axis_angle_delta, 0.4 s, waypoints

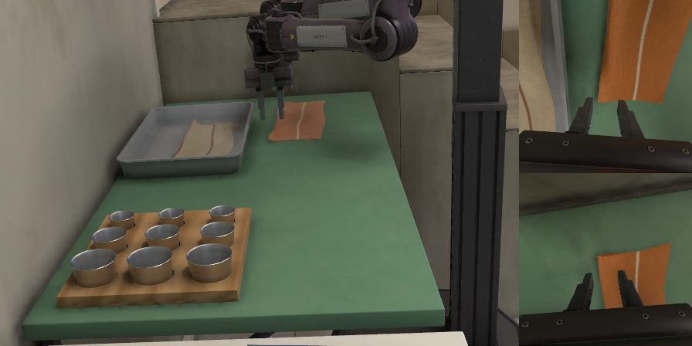R 409 -272 60, -2 0 -100, -99 -12 2, 35. L 372 23 66, -2 0 -100, -99 -12 2, 34. Base. Camera -20 1651 556, 24 -90 -36, -97 -23 -8

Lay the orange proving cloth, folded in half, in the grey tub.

right position: 0.1 0.1 -4.4; rotation: -0.36 0.93 -0.01 0.6
left position: 0.0 0.0 -5.1; rotation: -0.42 0.90 -0.10 0.7
base: 0.0 0.0 0.0
